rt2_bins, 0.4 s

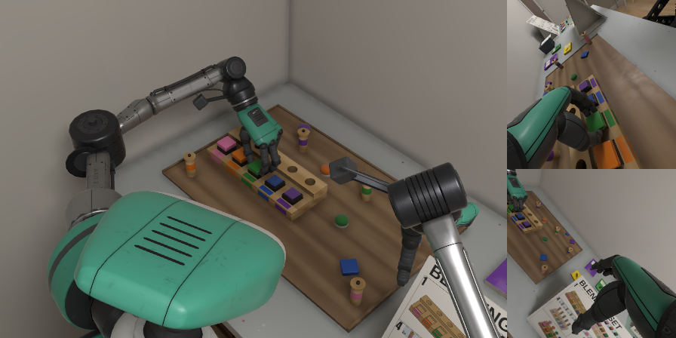R 417 -113 360, 0 -1 -100, 91 42 0, 96, tips 15 -12 123, 21 106 124, 4 106 125, -13 107 122, -28 104 102. L 516 423 60, -3 -1 -100, -15 99 0, 32, tips 15 -23 124, 23 -70 125, 5 -70 125, -10 -42 56, -22 -42 51. Base. Camera -60 -443 1009, 40 61 -68, 83 -56 -2

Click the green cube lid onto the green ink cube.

0 128 128 128 128 128 128 0 128 128 128 128 128 128 128 128 128 128 128 128 128 128 128 128 128 138 128 128 129 122 128 137 128 128 119 128 128 119 128 128 128 131 128 130 130 128 128 128
